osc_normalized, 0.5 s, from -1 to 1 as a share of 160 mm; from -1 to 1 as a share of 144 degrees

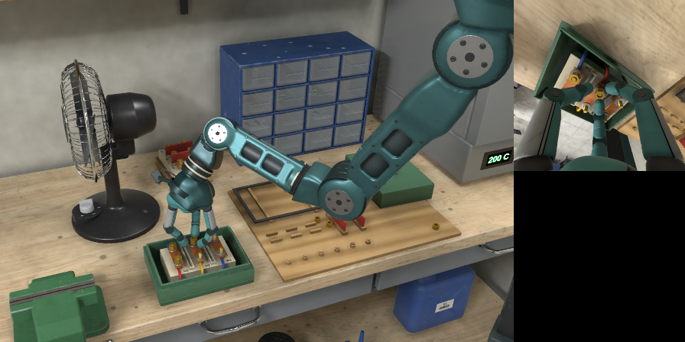R 530 128 76, 0 0 -100, -47 -88 0, 24, tips 0 -20 153, 17 10 153, -18 10 153. Base. Camera -112 836 833, 48 -70 -53, -82 -57 2

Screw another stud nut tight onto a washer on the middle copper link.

[0.001, -0.004, -0.004, -0.001, -0.002, 0.331, 0.85, 0.000, 0.045, 0.001, -0.031, -0.018, 0.000, 0.031, -0.015, 0.001, 0.000, 0.000, 0.000]
